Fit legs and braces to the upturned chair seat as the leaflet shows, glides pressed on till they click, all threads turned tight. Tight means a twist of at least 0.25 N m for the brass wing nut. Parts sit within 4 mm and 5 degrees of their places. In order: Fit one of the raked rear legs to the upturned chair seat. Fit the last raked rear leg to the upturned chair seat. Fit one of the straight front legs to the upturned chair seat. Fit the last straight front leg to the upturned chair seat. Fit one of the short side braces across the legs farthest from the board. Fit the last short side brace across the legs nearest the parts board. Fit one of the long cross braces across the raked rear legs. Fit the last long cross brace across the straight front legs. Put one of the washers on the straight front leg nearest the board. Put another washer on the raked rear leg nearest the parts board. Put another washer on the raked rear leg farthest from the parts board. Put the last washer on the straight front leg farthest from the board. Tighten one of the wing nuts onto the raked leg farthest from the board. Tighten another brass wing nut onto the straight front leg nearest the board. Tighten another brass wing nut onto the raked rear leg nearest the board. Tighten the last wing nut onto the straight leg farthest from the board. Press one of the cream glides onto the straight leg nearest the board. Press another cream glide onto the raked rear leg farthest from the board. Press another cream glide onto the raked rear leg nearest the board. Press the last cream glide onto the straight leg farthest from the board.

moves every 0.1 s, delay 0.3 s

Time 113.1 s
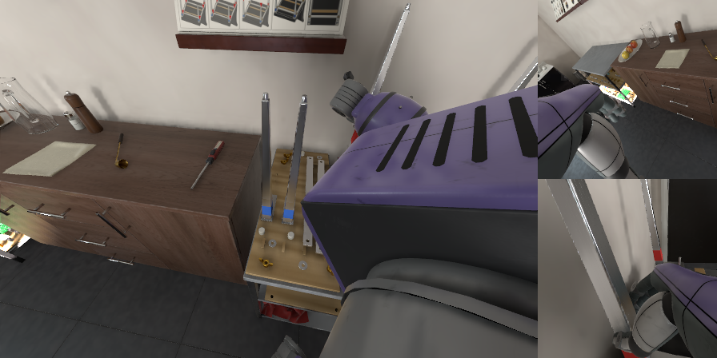C545 R582578394512575565598501481021t516528624i524564625m507564626r490543556e594556309 L371484207500600500576500435096t515512623i521394624m504394625r487393622e429481148 E450545

R491503500499500501500
R494502500
R497501500
Rt503531488
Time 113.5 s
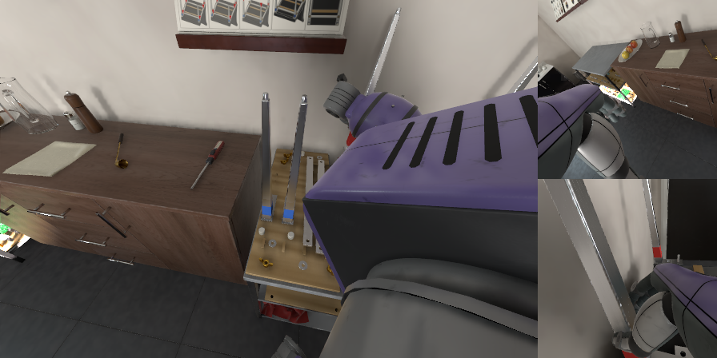C545 R578579394513576564598500481021t516528624i524564625m507564626r490543556e593555311 L371485207500600500576500435096t515512623i521394624m504394625r487393622e429481148 E450545

hold
hold
R501499500500499499500
R502500501500498499500
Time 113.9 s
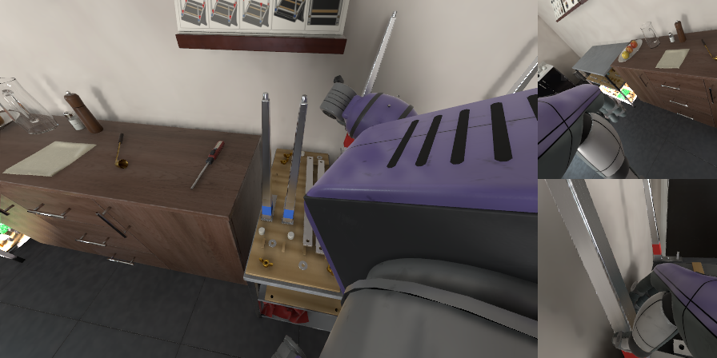C545 R577581394512577563598501481021t516528624i524564625m507564626r490543556e592555312 L371485207500600500576500435096t515512623i521394624m504394625r487393622e429481148 E450545

R502501502501498499500
R501502501
R500503500
R500502499
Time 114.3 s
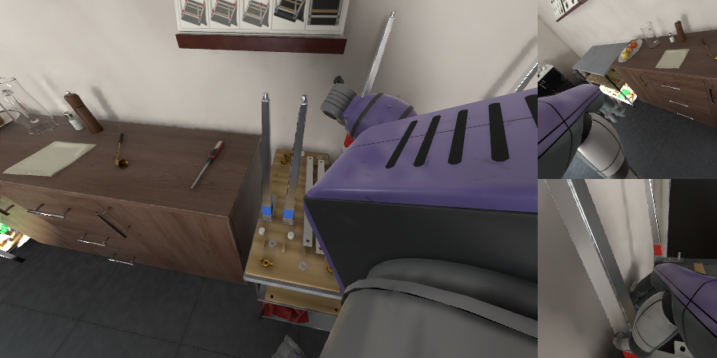C545 R577581394512576563598500482021t515528624i524564625m507564626r490543556e592555311 L371485207500600500576500435096t515512623i521394624m504394625r487393622e429481148 E450545

R500502499
R500502500
R500502500
R500502499
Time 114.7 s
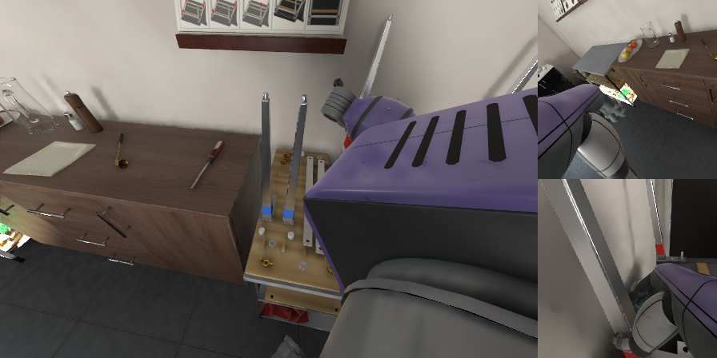C545 R577582395511576564599500483021t515528624i524564625m507564626r490543556e593556311 L371485207500600500576500435096t515512623i521394624m504394625r487393622e429481148 E450545

R500501499
hold
hold
hold
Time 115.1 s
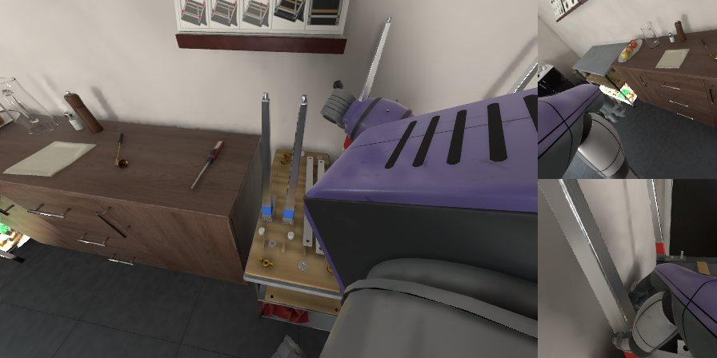C545 R577583395511576564599500483021t515528624i524564625m507564626r490543556e593556311 L371485207500600500576500435096t515512623i521394624m504394625r487393622e429481148 E450545

R498500498501500500500
R498501497503500500500
R498503497
R499504499
R500504500
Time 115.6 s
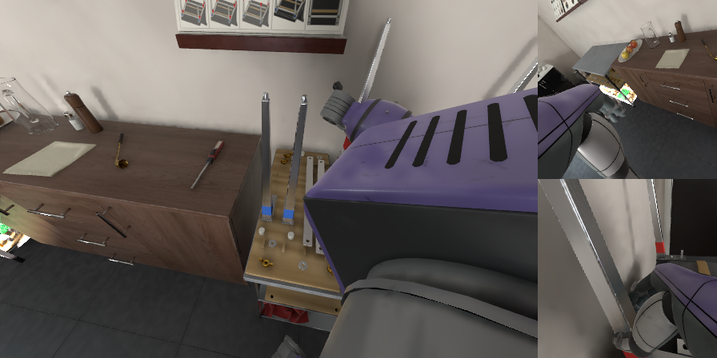C545 R577584394511575565599500483021t515528624i524564625m507564626r490543556e593556310 L371485207500600500576500435096t515512623i521394624m504394625r487393622e429481148 E450545

R500505500
R500505500
R500504499e501497501
R500504499
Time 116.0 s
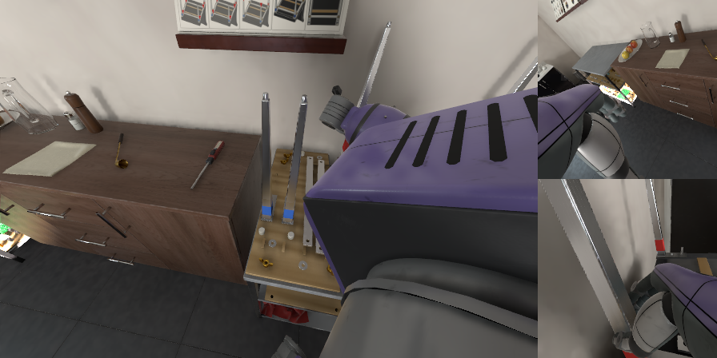C545 R577586394511574566599500483021t515528624i524564625m507564626r490543556e593558310 L371485207500600500576500435096t515512623i521394624m504394625r487393622e429481148 E450545

R500504500
R500504500
R500503500
R499503499
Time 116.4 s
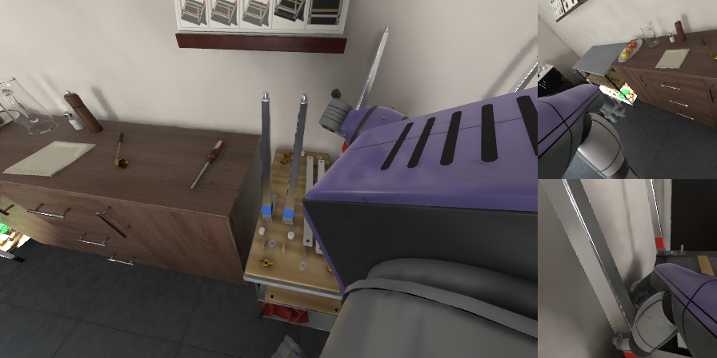C545 R577588394512574566599500483021t515528624i524564625m507564626r490543556e593557310 L371484207500600500576500435096t515512623i521394624m504394625r487393622e429481148 E450545

R499503499
R500503499
R500503500
hold
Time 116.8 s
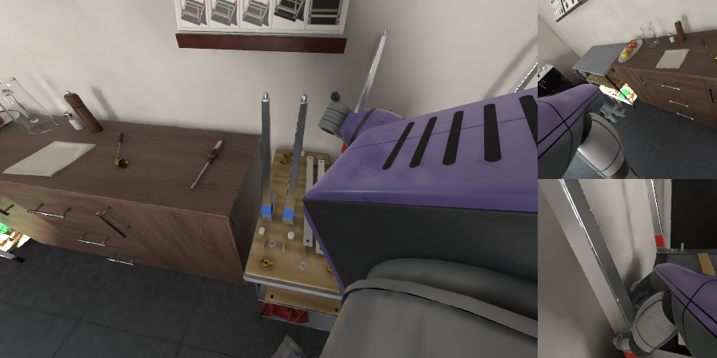C545 R577590394511574566598500483021t515528624i524564625m507564626r490543556e593557310 L371484207500600500576500435096t515512623i521394624m504394625r487393622e429481148 E450545

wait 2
R500504499t501516496i499492498m499491497
R500505498t499500500i500499500m500499500
R500507497t500499500i500501500m500501500
R500507496t499499500i500502500m500501500
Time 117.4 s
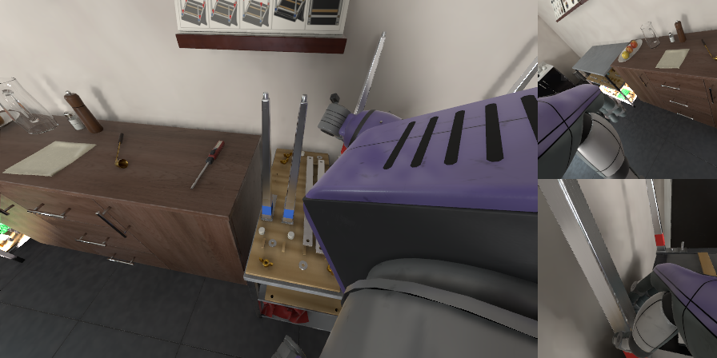C545 R577591394512574566599500483021t516528624i524564625m507564626r490543556e593558310 L371484207500600500576500435096t515512623i521394624m504394625r487393622e429481148 E450545

R499503494t500499500i500502500m500502500
R498499491t500498500i500502500m500502500
R497493484t499493499i499508500m500509499r500499504
R498487479500499500500t499493500i499508500m499509499r500498506
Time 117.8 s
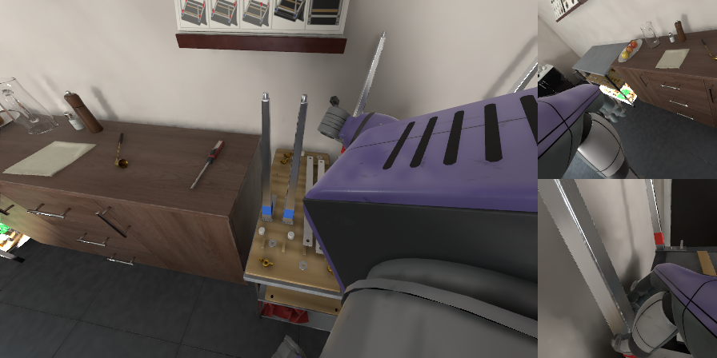C545 R577592393511574566599500483026t516525625i525566625m507566626r490543556e593558309 L371484207500600500576500435096t515512623i521394624m504394625r487393622e429481148 E450545

R507481483500494500500r500498507
R517477490500488500500t500499500m499502500r500499505
R522477492499480500500r500500504e522501459
R521479492499474500500e523500451
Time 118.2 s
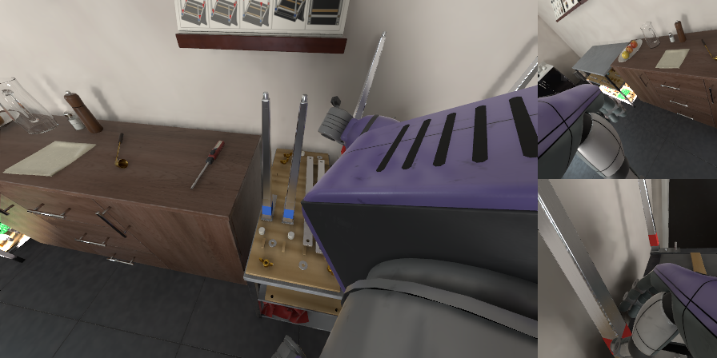C545 R576590387511574566599500483039t515519624i524573625m507574625r490541559e595560305 L371484207500600500576500435096t515512623i521394624m504394625r487393622e429481148 E450545

R515485492500472500500e518501451
R508490491501471501500e514500454
R499496491500471501500
R492501491500471501500
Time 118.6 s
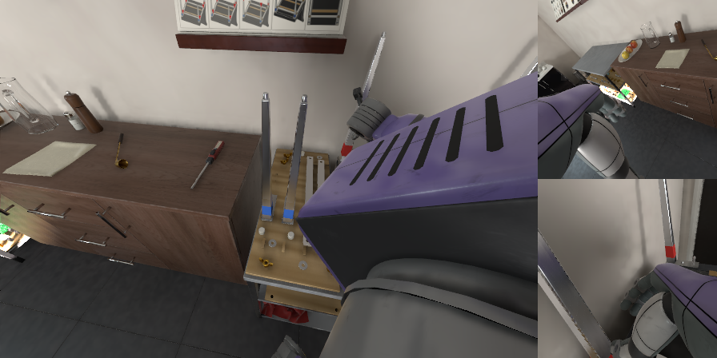C545 R582581383493575566600501510042t515518624i524575625m506576625r490540565e603561289 L371484207500600500576500435096t515512623i521394624m504394625r487393622e429481148 E450545

R487504492500470501500
R483508491500470501500e507487478
R478511491500471501500e507484485
R474513491499471501500
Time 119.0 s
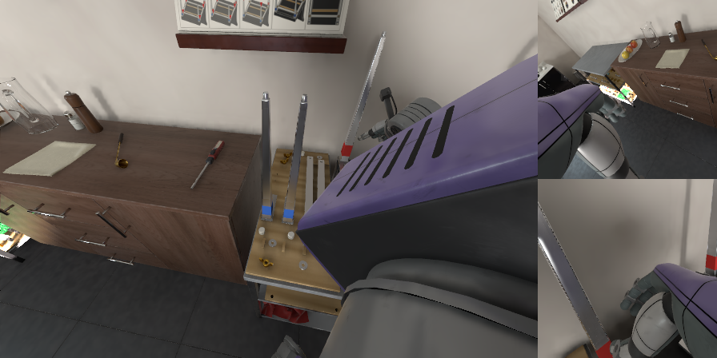C545 R582578379466575557587501550042t515518624i524575625m506576625r490541566e608560273 L371484207500600500576500435096t515512623i521394624m504394625r487393622e429481148 E450545

R471515491499470501500
R469516491499471501500
R465517490500471501500
R463518490500471500500
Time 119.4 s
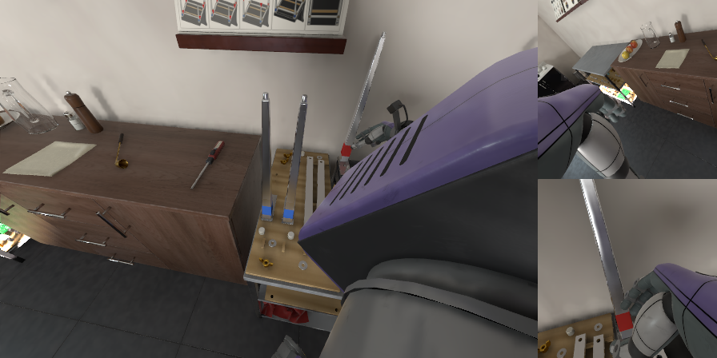C545 R572582375446575537558502581042t515518624i524575625m506576625r490541566e611554266 L371484207500600500576500435096t515512623i521394624m504394625r487393622e429481148 E450545

R461519491499471500500
R460519491499471500500
R458518490500471500500
R457517489500471500500
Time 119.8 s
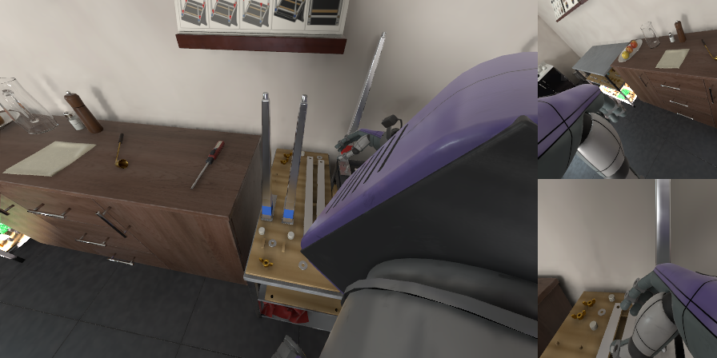C545 R558589370435575512520502598042t515519624i524575625m506576625r490541566e612548270 L371484207500600500576500435096t515512623i521394624m504394625r487393622e429481148 E450545

R458515489500472500500
R458514489500472500500
R458513489500472501500
R458511489500472501500
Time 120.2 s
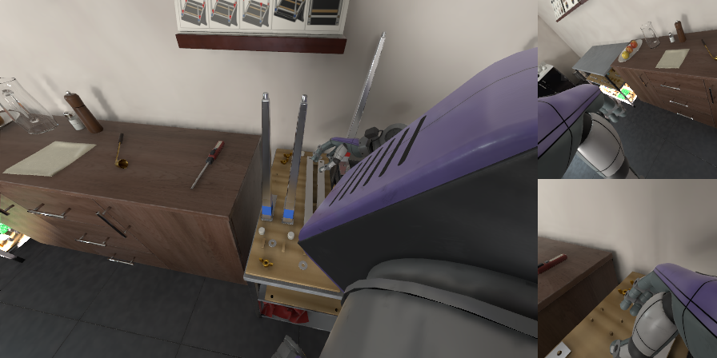C545 R541596364436575484478503598042t515518624i524575625m506576625r490541566e609553281 L371484207500600500576500435096t515512623i521394624m504394625r487393622e429481148 E450545

R459509488501472501500
R461506488501472500500e477494541
R462503487501472501500e474488543
R466500487500473501500e472487540
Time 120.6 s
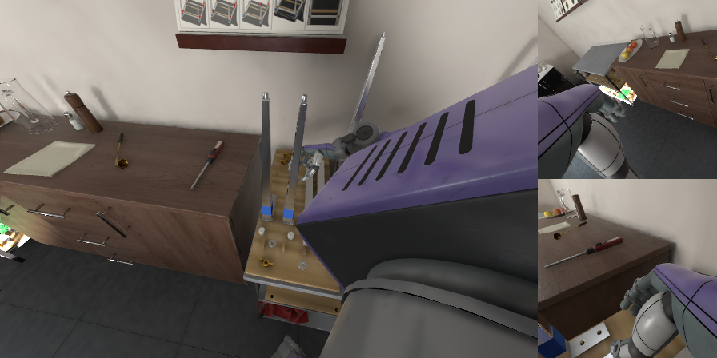C545 R523602359447574459441502580042t515519624i524575625m506576625r490541566e601557297 L371484207500600500576500435096t515512623i521394624m504394625r487393622e429481148 E450545

R471495486500474501500e473487534
R477491486500476500500e474489529
R484489485500480500500e482492518
R490489484500485500500e489496510
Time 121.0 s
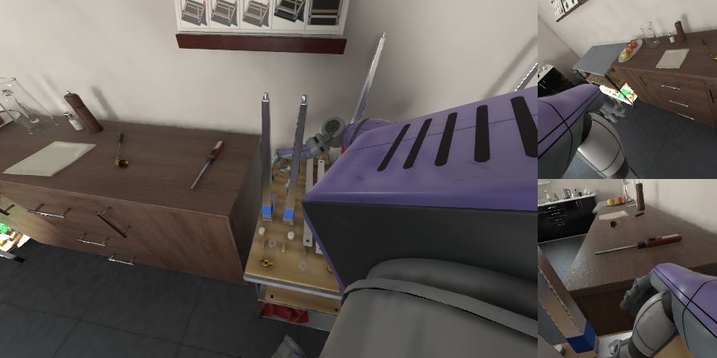C545 R508604353467574442414501550042t515519624i524575625m506576625r490541566e591554314 L371484207500600500576500435096t515512623i521394624m504394625r487393622e429481148 E450545

R496494488500491500500e495500504
Re499500501
R500500499
hold
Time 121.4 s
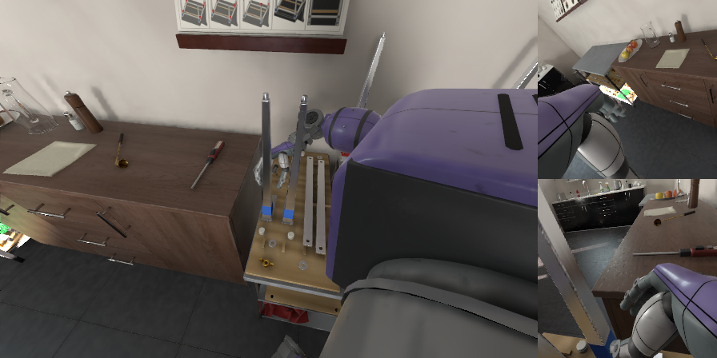C545 R501599346485574435403501522042t515519624i524575625m506576625r490541566e583550323 L371485207500600500576500435096t515512623i521394624m504394625r487393622e429481148 E450545

R499500500
R498500500 B500500499
R495500500500499500500 B499499498
R492500499 B498498496
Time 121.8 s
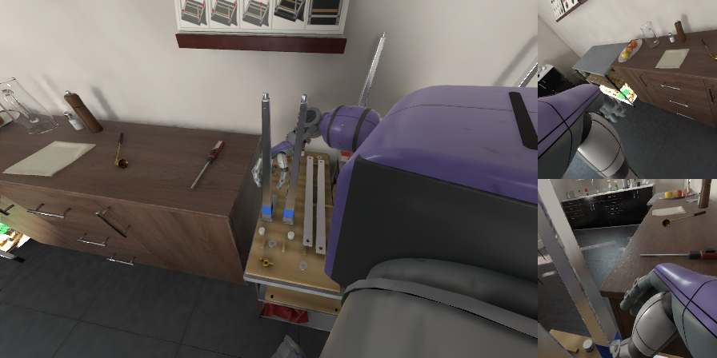C545 R501598345487574434402500519042t515518624i524575625m506576625r490541566e582550323 L371484207500600500576500435096t515512623i521394624m504394625r487393622e429481148 E450545

R490500499500498501500 B497497493
R487500499 B496497491
R484500499500498500500 B495496489
R481500498500498500500 B494495488
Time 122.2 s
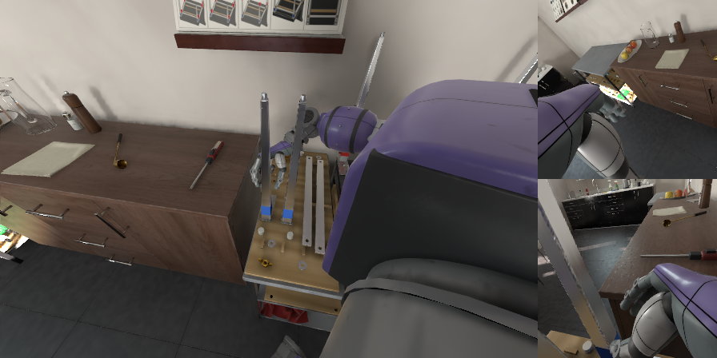C545 R499598345488574434402500518042t515519624i524575625m506576625r490541566e581551324 L371484207500600500576500435096t515512623i521394624m504394625r487393622e429481148 E450545

R478500497500497500500 B493494486
R476500497500497500500 B492494484
R473500496500497500500 B492494483
R470500495500496500500 B491493481
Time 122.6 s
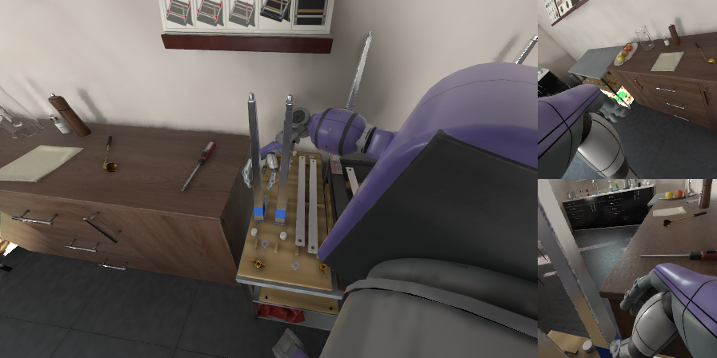C545 R493598344490574434401500515042t515518624i524575625m506576625r490541566e576557325 L371484207500600500576500435096t515512623i521394624m504394625r487393622e429481148 E450545

R469500494501496500500 B491492480
R468500494501496500500 B490492478
R467500493500496500500 B489492478
R464500492500496500500 B489491477
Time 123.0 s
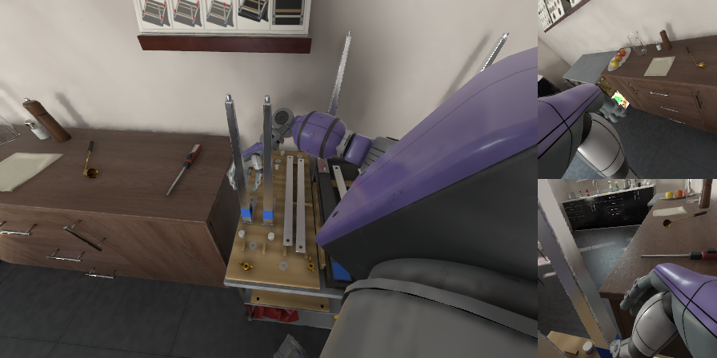C545 R482599342494574433400500510042t515519624i524575625m506576625r490541566e566563328 L371484207500600500576500435096t515512623i521394624m504394625r487393622e429481148 E450545

R465500491500495501500 B489491477
R464500491500495501500 B489491476
R463500490500495500500 B488491475
R463499489501495500500 B488490475
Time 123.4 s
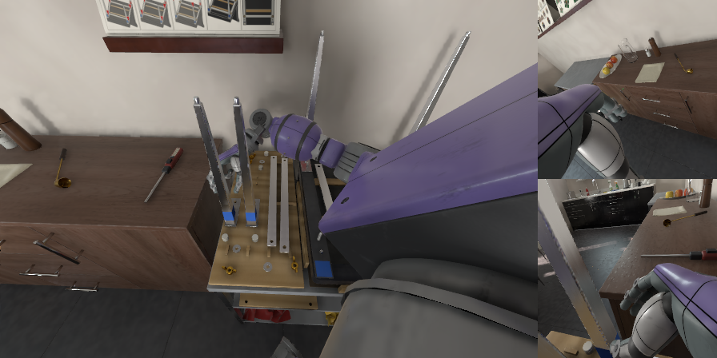C545 R468599339498574433400501504042t515518624i524575625m506576625r490541566e552568330 L371484207500600500576500435096t515512623i521394624m504394625r487393622e429481148 E450545

R464500488501495500500 B488490475
R463500487500495500500 B488491475
R465500487500496500500 B488491476
R466500487501496500500 B489491477
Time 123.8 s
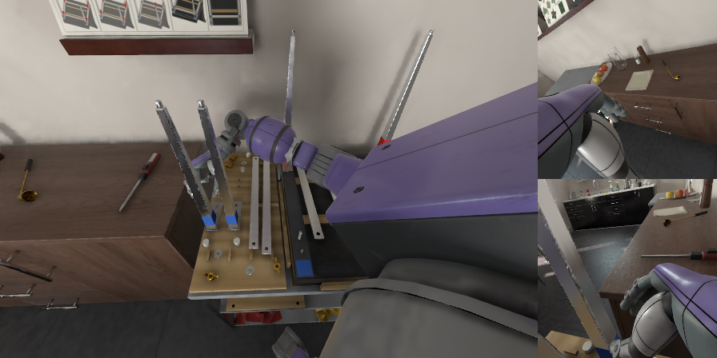C545 R452598335503574433400500496042t515519624i524575625m506576625r490541566e536570330 L371484207500600500576500435096t515512623i521394624m504394625r487393622e429481148 E450545

R468500487501496501500 B489491477
R468500487500496501500 B490492477
R470500487500496500500 B490492479
R471500487501496500500 B490492480
